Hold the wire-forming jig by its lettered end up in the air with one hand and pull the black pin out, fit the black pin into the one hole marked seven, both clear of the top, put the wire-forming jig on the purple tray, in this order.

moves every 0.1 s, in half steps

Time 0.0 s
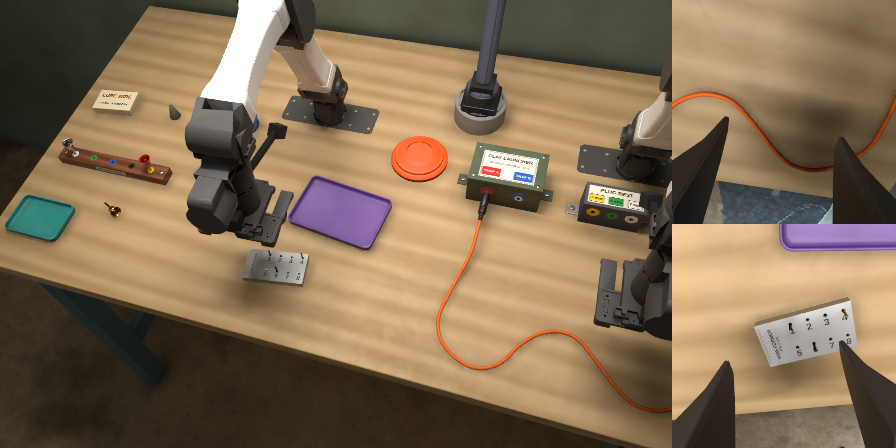C557 R446720392502600502595499468075 L586721346500600503595501469075

L500500500500500500460
R497502499497492497500 L489498504498506505460
R494508496490480495500 L471498513493518511460
R492514490482464492500 L450494520488532519500
R490514489476452487500 L430484529484542527500
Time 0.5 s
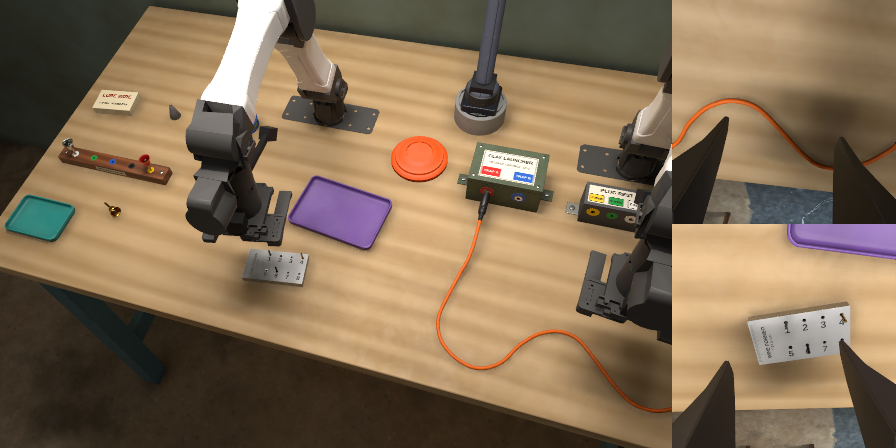C557 R445723391507600497599493486075 L579722349492600500589507455074

R486510486471446485500 L418478532479548531500
R488510485469444486500 L417480534479548531460
R488510485469444486500 L417482536482548532475
R490512484469444486500 L418482538482550532500
R488512485469444486500 L415482537480552533500
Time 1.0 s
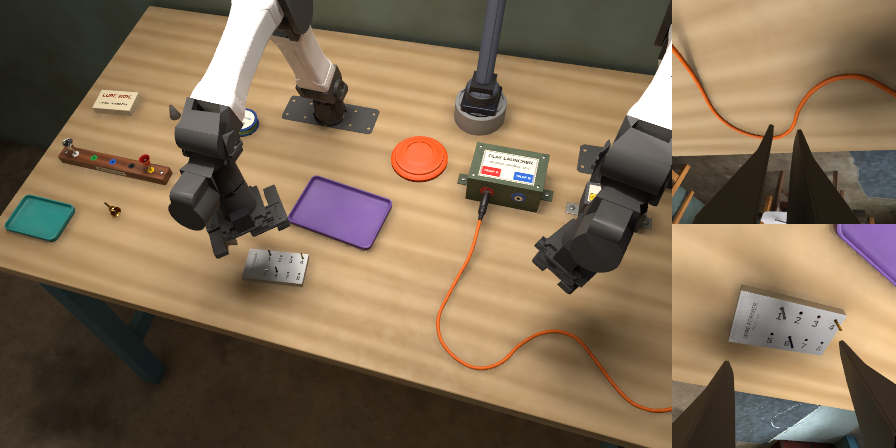C557 R442727387525595482592482536075 L559718357465593493560517422016

R488512485469444486500 L417482536480550533500
R488512485469442486500 L417482536482550532500
R488518485471442485500 L418482538482550532500
R490526489475444483500 L419482540480550533500
R490528491477444483500 L419482540480550533500
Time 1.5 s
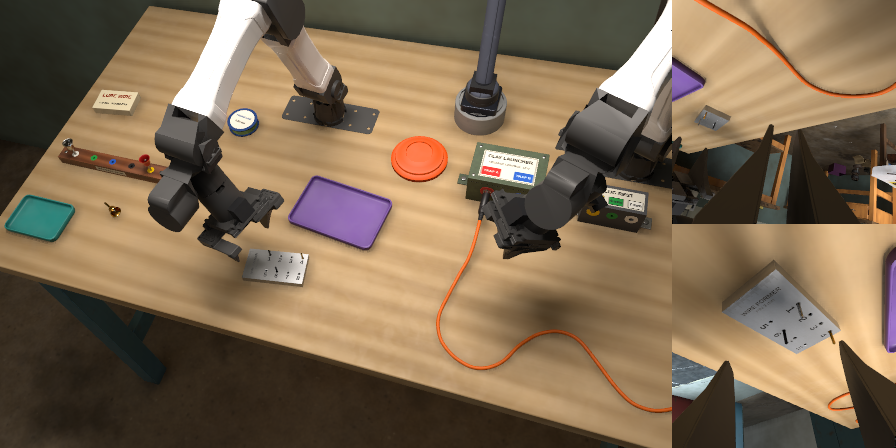C557 R439731384546586478561487578075 L539715365441580500519514403016

R487522488474444482500 L416482539480550533500
R486518486472444482500 L416480539480550533500
R489514487476450485500 L428482536482544528500
R492512490481462490500 L446488528488534521500
R495508493488478491500 L466498518494522513500
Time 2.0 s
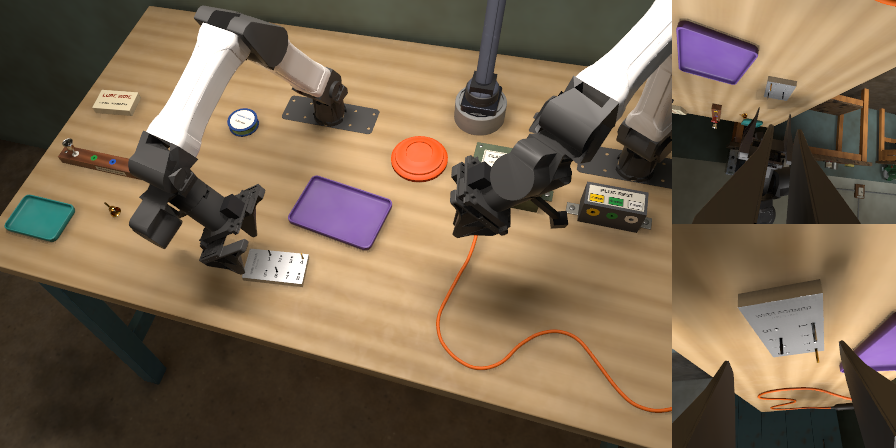C557 R437734382562577486523500597075 L523711372427567513483501401016

hold
L491508505
hold
hold
R500518500502500495500
R503540503507500489500
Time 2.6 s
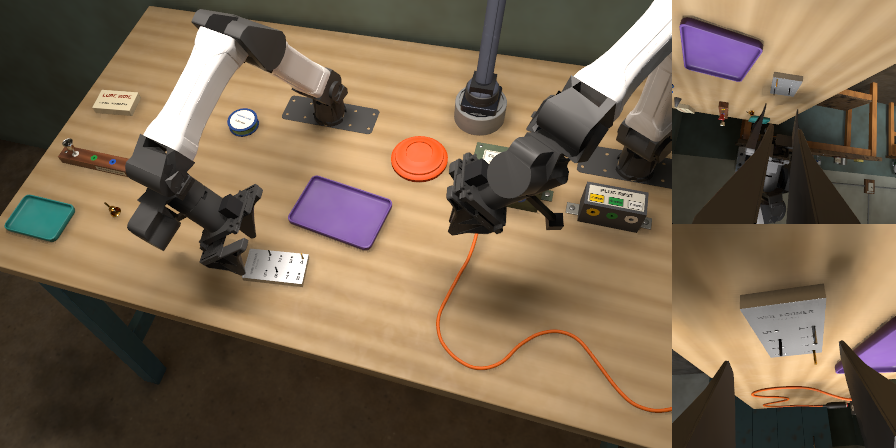C557 R437735382563576486521500598075 L522710373426566514481500402016

R506550504508500487500
R506548504510502486500
R504540505509502488500
R504532505506502492500
R501520502502502493500
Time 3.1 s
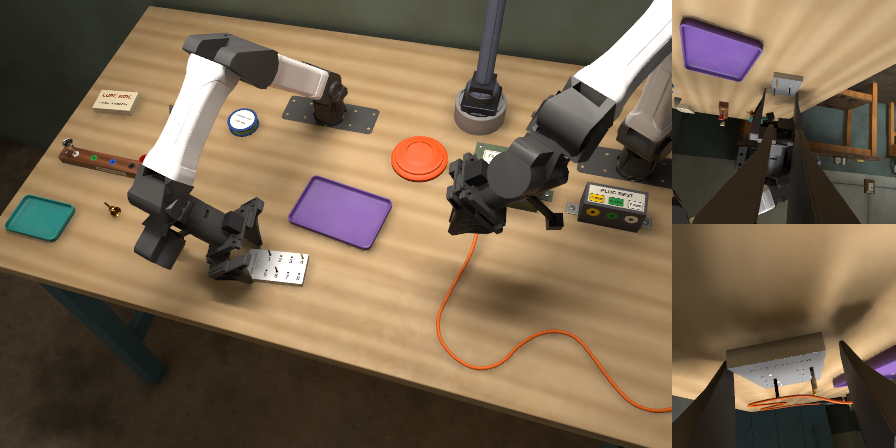C557 R438744383569572491521491597075 L522710373426566514481500402016

R501512502
hold
hold
R503512501503502497460
R503512501503502497460
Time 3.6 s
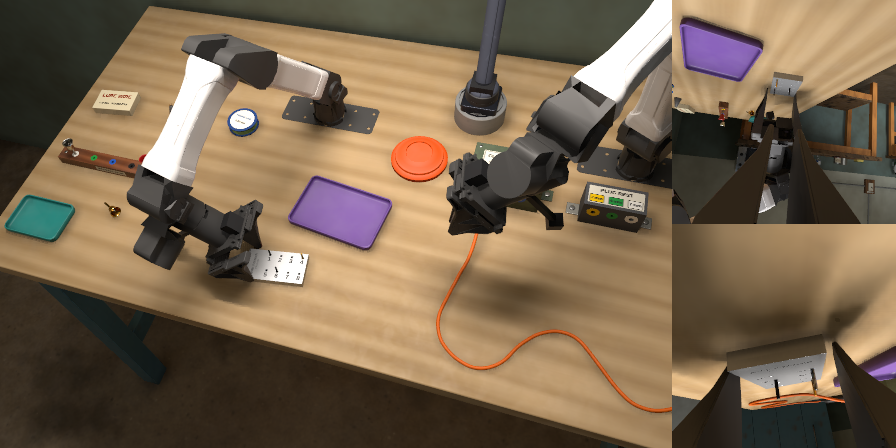C557 R438744383569571491521492597060 L522710373426566514481500402016

R501512502501502497460
R501512504503502497490
R503512503503500497490
R503512501503500497490
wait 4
R496488489494502502500 L481510507
R496464476487502505500 L464512513
R514432469482502509500 L448512516500502500500
R544404467478504510500 L438506516
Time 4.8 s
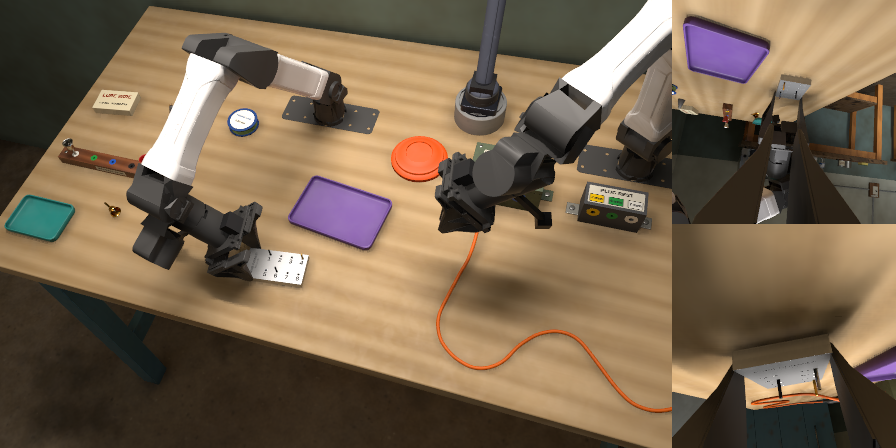C557 R438743382568572489522494597060 L517713376427566516480501402016

R581400484481504507500 L431502516
R612418509490506497500 L429502515
R626444525501506491500 L429504515
R625458529504506488500 L430504517
R625464534506506487500 L430504519
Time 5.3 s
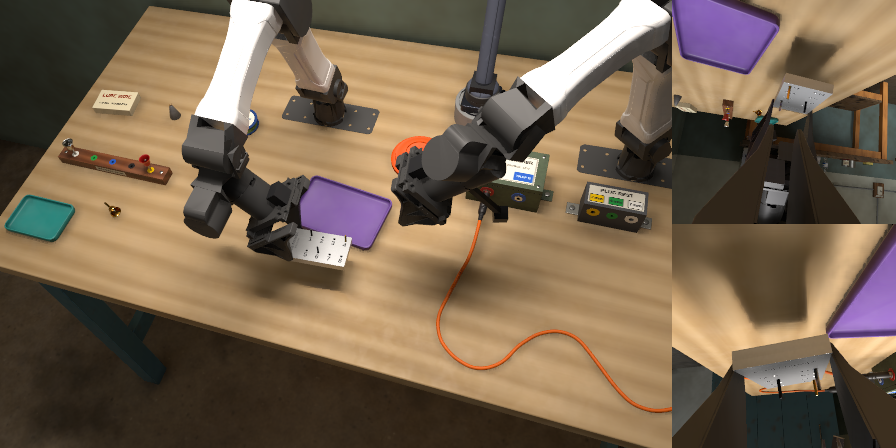C557 R461729384566574485525497597060 L502713381426566516480501402016

R618464534506504487500 L432504518
R599468526502504489500 L445506511
R574472516499504490500 L458504509
R545478507 L474504503
R525480499
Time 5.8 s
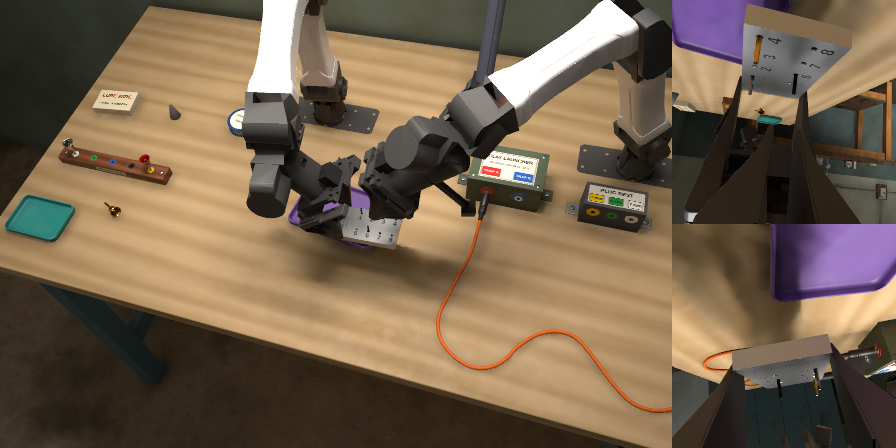C557 R480726391568572488528490596060 L492714384427566516480501402016

L489502498
hold
L489504498
L487522500504500499500
L488542502507502495500
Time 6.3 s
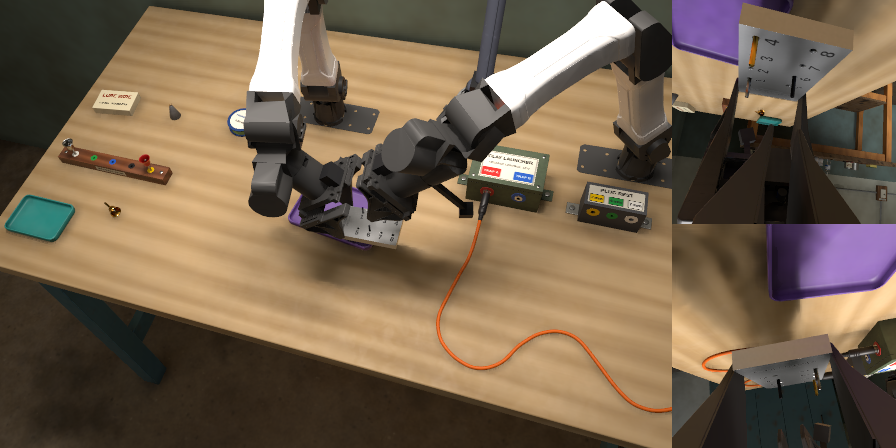C557 R480726391568572488528489595060 L491716384427566517479502402016

L486548503509502495500
L488542502507502495500
L490532501
L490524501504500499500
hold
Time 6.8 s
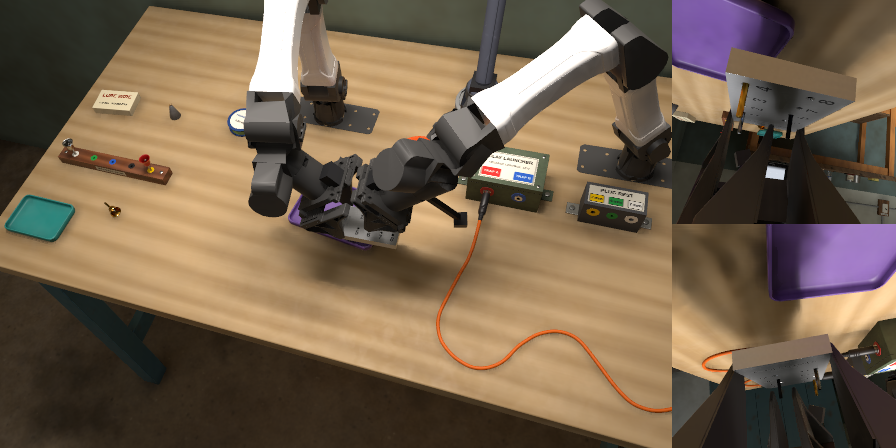C557 R480726391568572488528489595060 L490723384429568519479506402016

L496514499
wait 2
L499508496499498498500
L502504493497496497500
hold
L501502496497498499500
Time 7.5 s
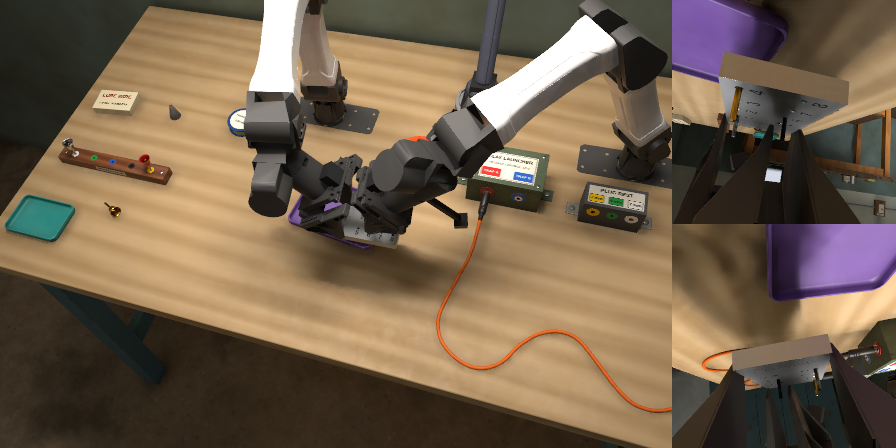C557 R480726391568572488528489595060 L490723383430569517480504402016

hold
hold
L500500500500500500484
L501500502
L499500504
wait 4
R506490498497500497500 L489476500496502508500
R503498501500500500500 L480456497497502514500
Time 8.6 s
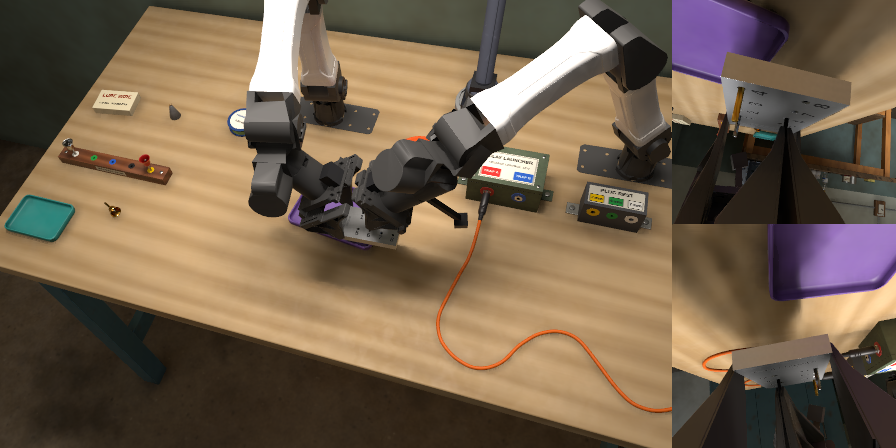C557 R480726391568572488528489595060 L490723384429569518480504402002

R503500503502500499500 L477448495495502515500
R503500501502500499500 L478444497495502515500
R505500502 L479446495495502515500
L484454497
R510492499498500494500 L497472503498502505500
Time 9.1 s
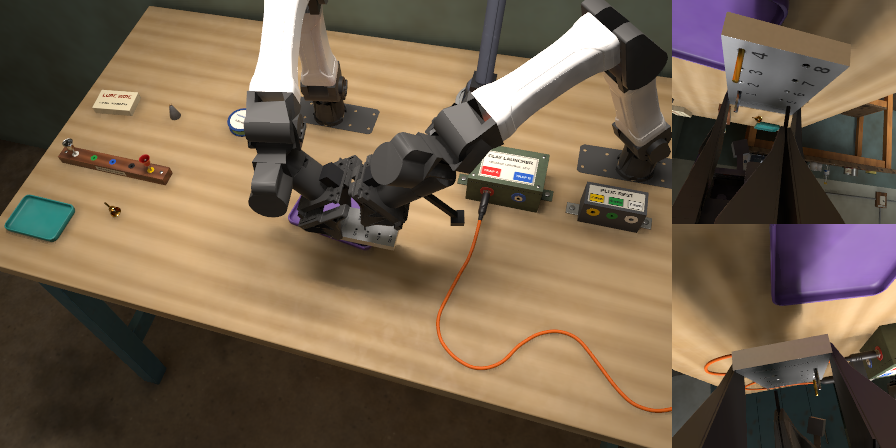C557 R479727391567574488528490595060 L488719383427567517480503402002

R513488495497500492500 L504488505501500497500
R513486493497500491500 L504490505501500497500
hold
L498490501
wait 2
L511498496500506500500
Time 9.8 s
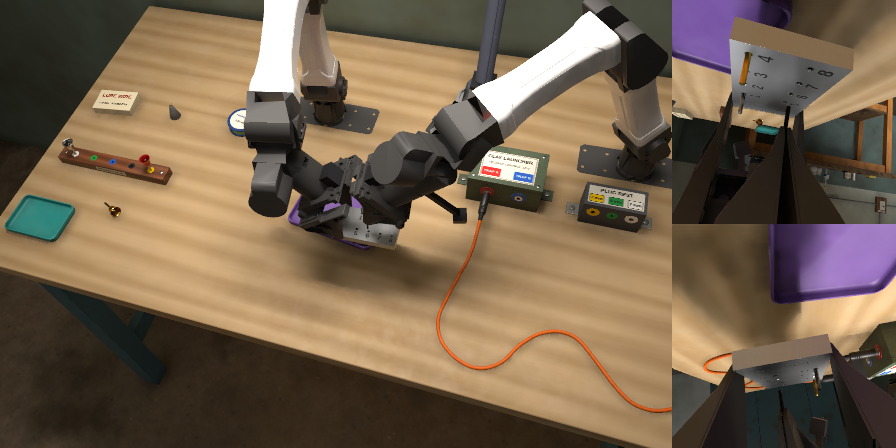C557 R480727391567573488528489595060 L489719384429568518480504402002

L524504489501512497500
L529506492501514497500
L524504491502512499500
L517502494503510501500
L516500498
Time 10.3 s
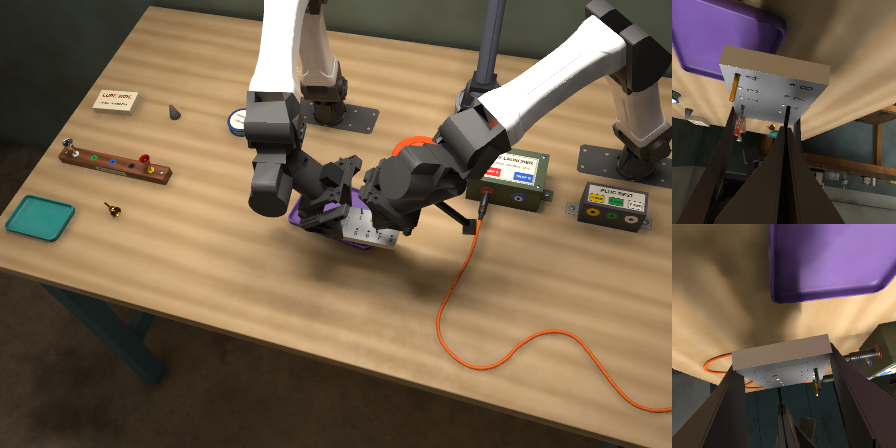C557 R480727391567573488528489595060 L494720381431568524471505404002

hold
L510502503501502497500
hold
L507498502502502499500
hold
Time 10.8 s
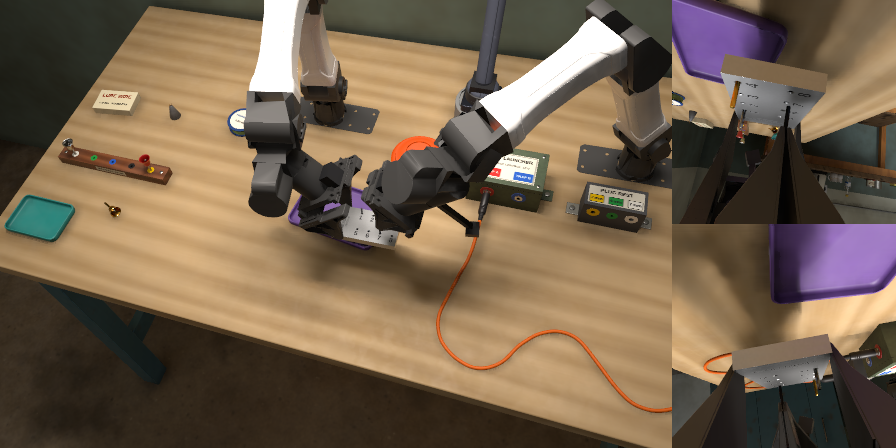C557 R480727391567573488528489595060 L495721381432569526470505405002

hold
L501496504
L500496506503502501500
hold
L501498502
hold
L499498504
hold
R509488495496500495500 L502508499504498499500
R508486493 L503518501505498496500
R507484491494500494500 L503524503506498494500
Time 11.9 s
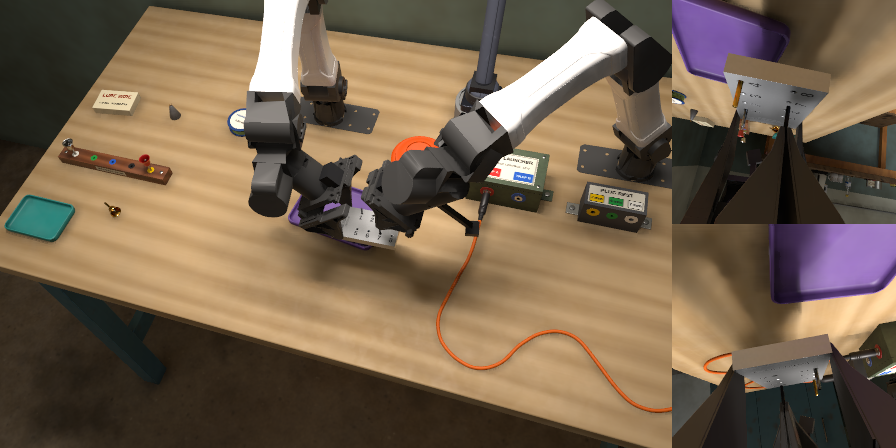C557 R480727391567573488528489595060 L494721382432568526470507405002

R509482490 L505530502506498492500
R513480489493500492500 L510528503502502495500
R512476485490500491500 L513524500498506501500
L515528505499506498500
R515474484 L516526503
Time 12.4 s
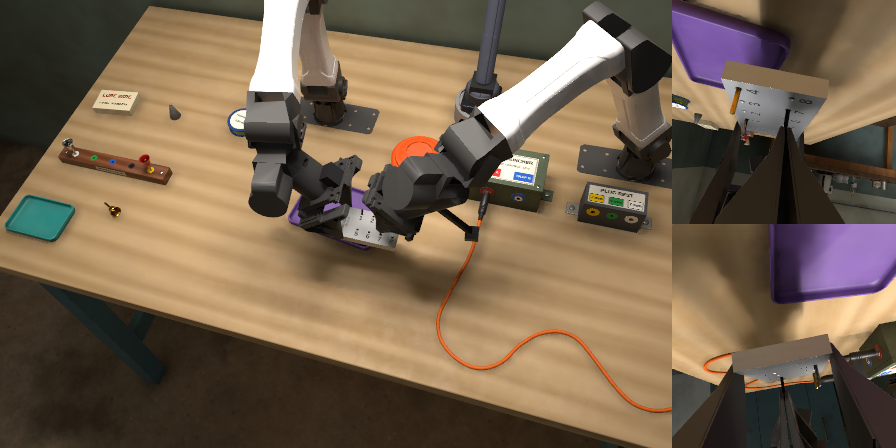C557 R480727391567573488528490595060 L495723382432568528467506406002

R515474484490500489500 L518522502
hold
R517472483
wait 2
R514474485 L516520503503498501500
L514520503505498509500
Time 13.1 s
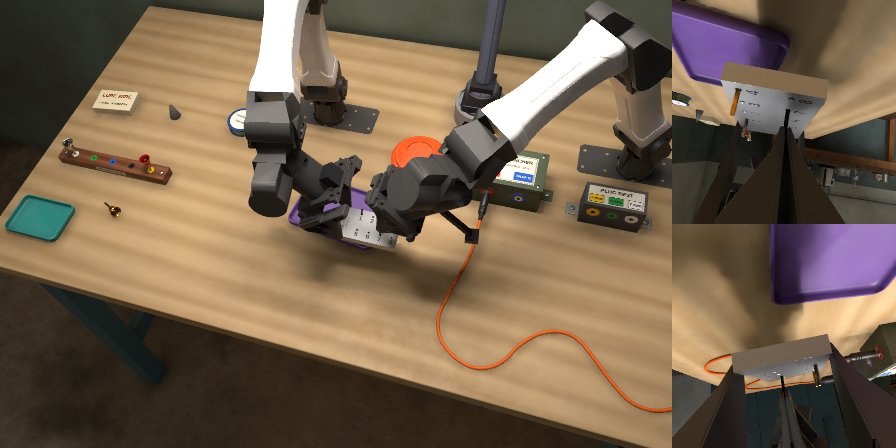C557 R479727391567573488529489595060 L495724382429564528467504406002

L517526505506498504500
R519472482 L519532506505498496500
R519470482 L519530506
R517470481487500488500
R517470481
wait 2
R517472483 L519524506505498496500
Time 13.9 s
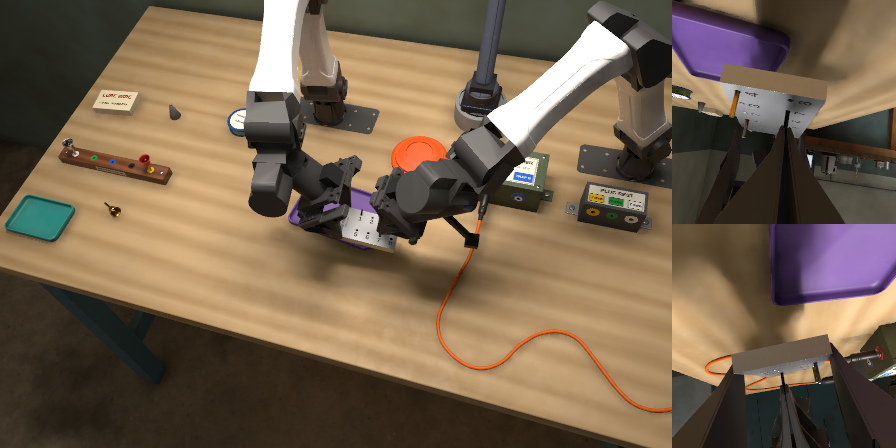C557 R479727391567574488529489595060 L495725382426561528467504406002

R515472484488500490500 L517524507505498502500
R517470483 L518532508506498500500
R517468481487500488500 L520536508507498491500
L522534507
hold
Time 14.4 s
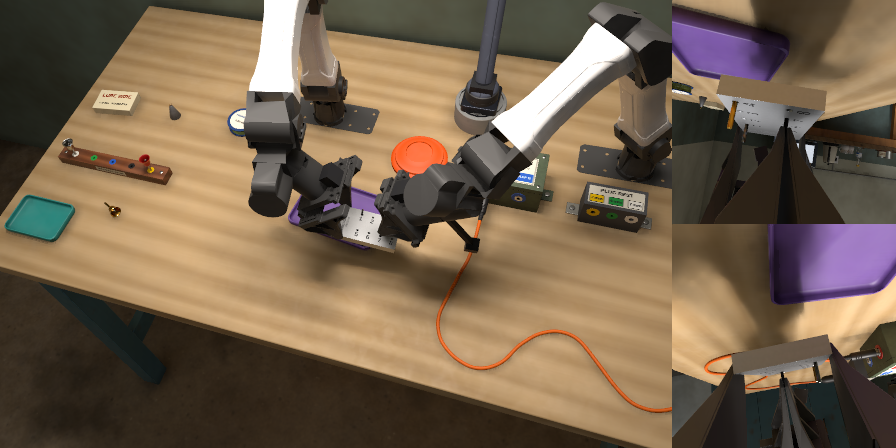C557 R480727391567573488529489595060 L495727383423557529466502406002

hold
R512476485490500491500 L513518506504498492515
R510480488491500493500 L508510504502500495500
R511482490 L508510499
R509482490493500492500 L507508502501500497500
hold
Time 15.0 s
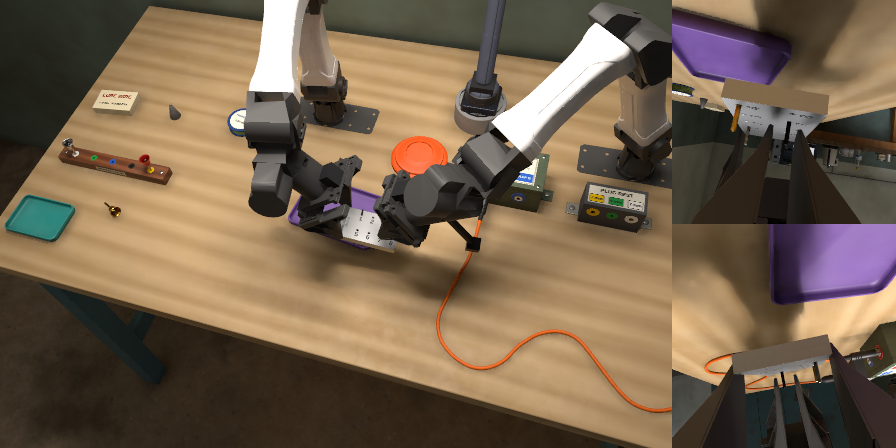C557 R479727391567573488529489595060 L495727383424557529466503406017

hold
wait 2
R508488493 L509480497
R506496498494500494500 L521458494
R498500513495502493500 L550440484
R488498532495506491500 L575432473
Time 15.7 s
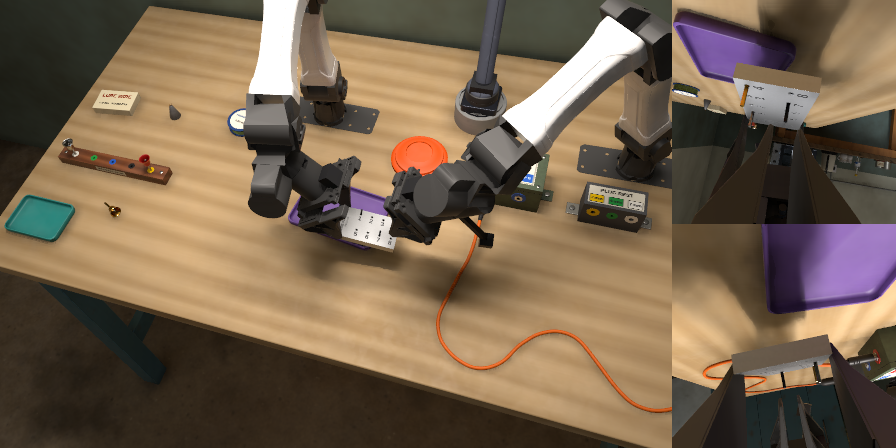C557 R478729393567573489529488595060 L502723381425559530467505406017

R477494549491512493500 L595442468
R473490561488514491500 L607468472
R471492566487514492500 L611494477
R472494565488514491500 L610508482
R480494556490512491500 L591510487
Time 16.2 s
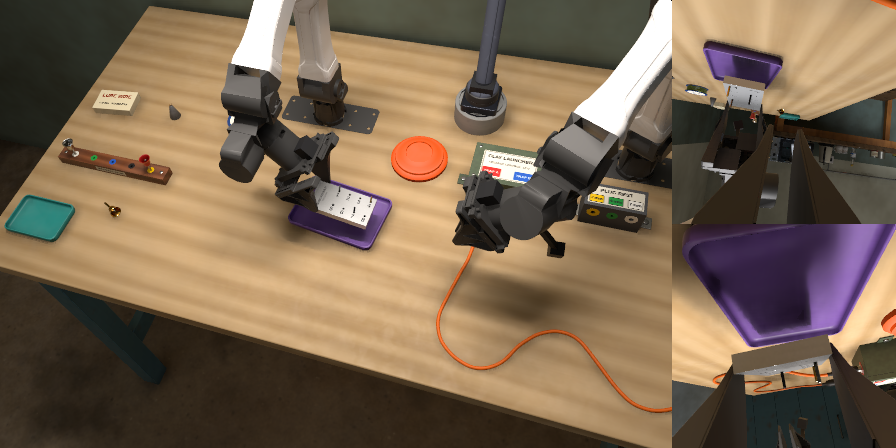C557 R469731409566572478540491591060 L527719373424559528467503406017

R491492539493508492500 L565504492
R501490521 L537498497
R507488508
R509488501
hold
R512492498497502491500
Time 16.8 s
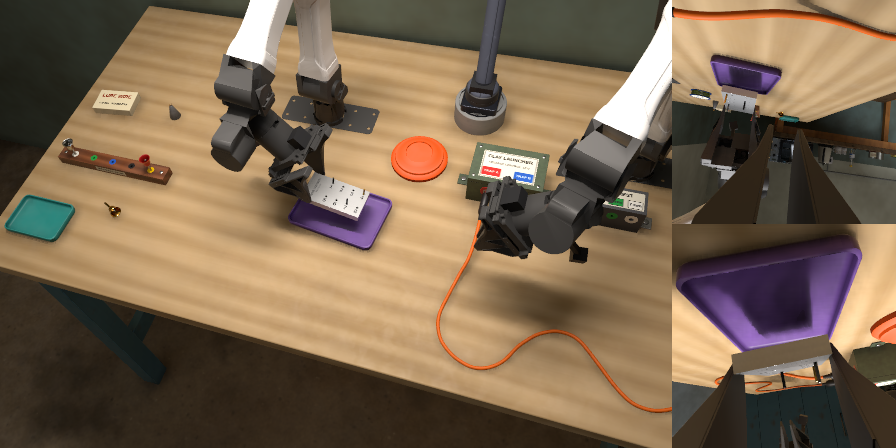C557 R467732413566572476542492590060 L532720371424558528467503406017

R516510496499504490500
R520532495502504487500
R520542495502506487500
R520538495500506487500
R520528495498506488500
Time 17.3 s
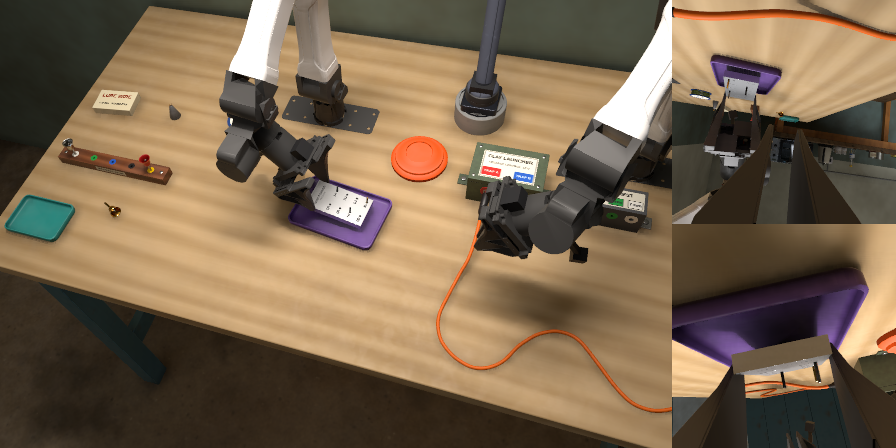C557 R468739414567570475545488589060 L532720371424558528467503406017

R518526496499504490500
R510530505502502495500
R500540519511502502500
R499536522514502503500
hold
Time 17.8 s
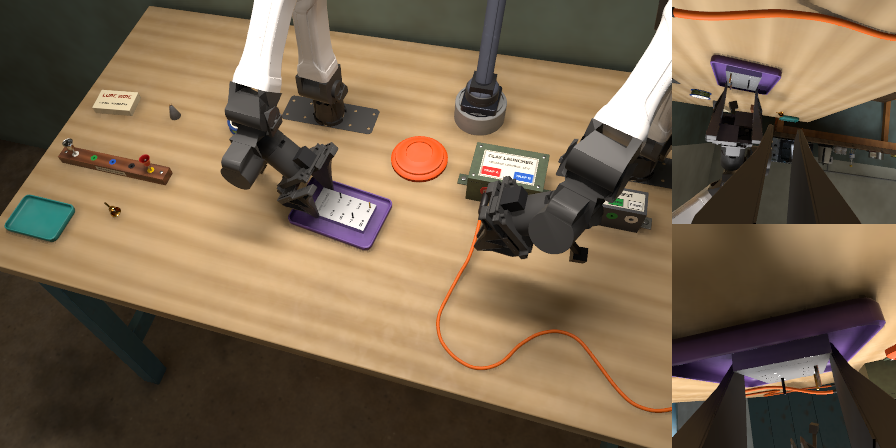C557 R469744413568568473546488588060 L532720371424558528467503406017

hold
R500512511507500502510
R499502504503500501500
R499502503
R498502501501500502500
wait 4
R500468500
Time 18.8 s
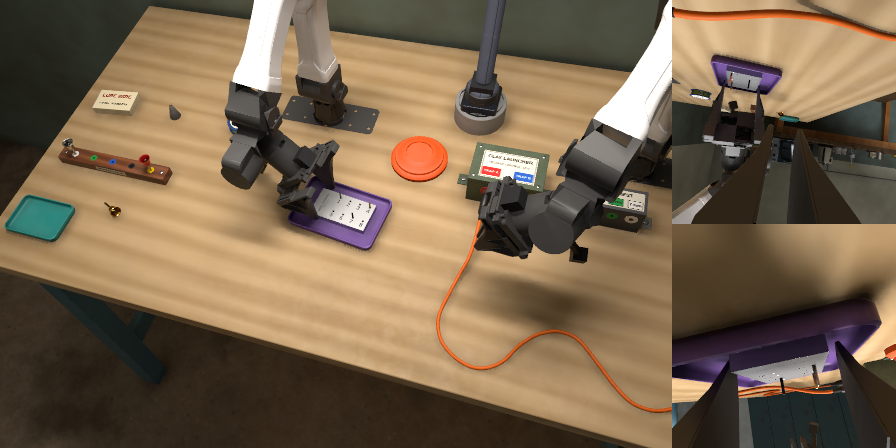C557 R470743413569568474546488588070 L532720371424558529467503406017

R499434498
R498410488
R498412484
R500440489
hold
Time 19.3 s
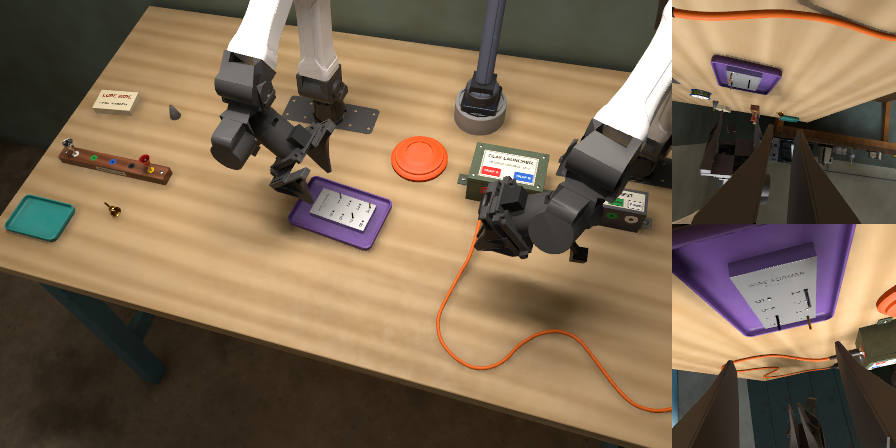C557 R470727411569568473546488588070 L532720372424558529467503406017

R501488502
hold
hold
hold
hold
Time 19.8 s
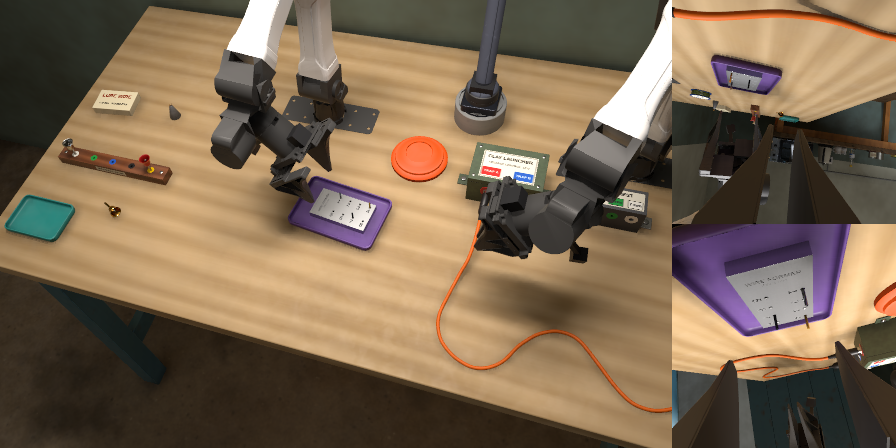C557 R470727411569568474546487588070 L532720371424558529467503406017

hold
hold
hold
hold
hold
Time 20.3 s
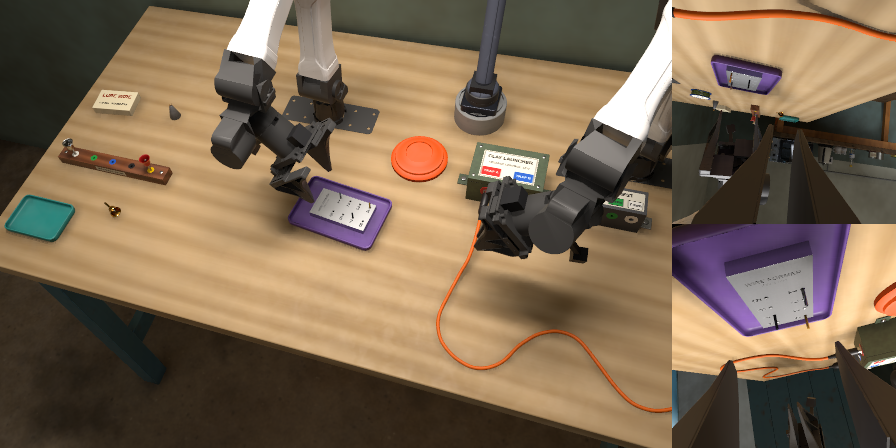C557 R470727411569568474546487588070 L532720371424558529467503406017

done
